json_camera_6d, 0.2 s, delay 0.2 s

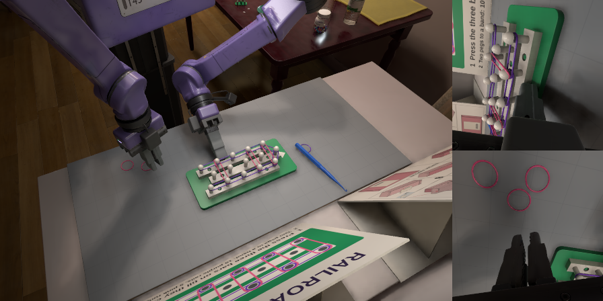R -169 26 676, 11 68 73, 68 -58 45, 9. L -13 12 724, 36 93 -2, -23 11 97, 0. Base. Camera 612, -1 -61 -79
{"right": {"position": [-0.169, 0.026, 0.676], "rotation": [-0.727, -0.443, 0.525, 0.678, -0.585, 0.445], "gripper": 0.009}, "left": {"position": [-0.013, 0.012, 0.724], "rotation": [-0.902, 0.348, -0.256, -0.232, 0.109, 0.967], "gripper": 0.000}, "base": [0.000, 0.000, 0.000]}

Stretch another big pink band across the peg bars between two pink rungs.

{"right": {"position": [-0.207, 0.043, 0.713], "rotation": [-0.638, -0.508, 0.579, 0.763, -0.516, 0.389], "gripper": 0.010}, "left": {"position": [-0.013, 0.016, 0.730], "rotation": [-0.902, 0.350, -0.252, -0.235, 0.093, 0.968], "gripper": 0.000}, "base": [0.000, 0.000, 0.000]}
